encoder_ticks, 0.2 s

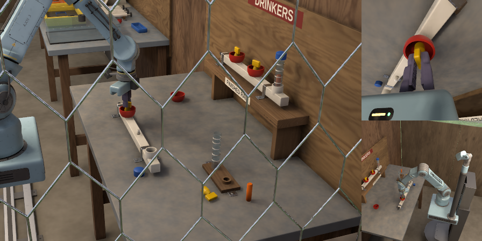R joints -39 36 -35 116 21 44 17, 497 103 91, 0 0 -100, 71 71 0, 9. Torso joints 497. Base. Camera 151 -1421 787, 30 84 -44, 94 -33 1
1601,2454,1654,3372,2291,2547,2238,9,497,0,0,2048

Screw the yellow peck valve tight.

1546,2487,1565,3371,2365,2586,2439,6,497,0,0,2048
